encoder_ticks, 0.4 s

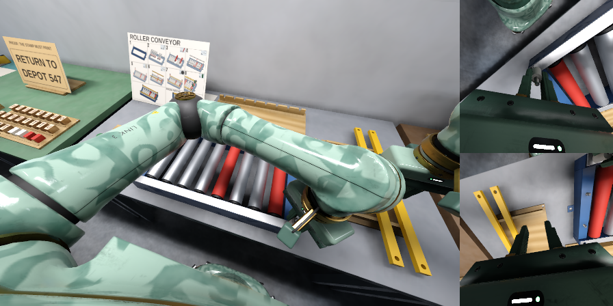R joints 140 56 -126 129 131 -90 92, 401 -243 155, 0 0 -100, 0 100 0, 33. L joints 91 -6 -87 108 123 -121 104, 312 -95 91, 1 0 -100, 77 64 1, 18. Torso joints 250. Base. Head 17 52. Camera 177 23 469, 59 18 -79, 30 -95 0
3644,2681,617,3520,3539,1027,3092,33,3089,1976,1061,3272,3442,674,3231,18,250,0,0,2048,2245,2636

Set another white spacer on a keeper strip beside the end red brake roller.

3644,2680,617,3519,3539,1027,3092,33,3073,1978,1052,3273,3422,681,3225,31,250,0,0,2048,2243,2636
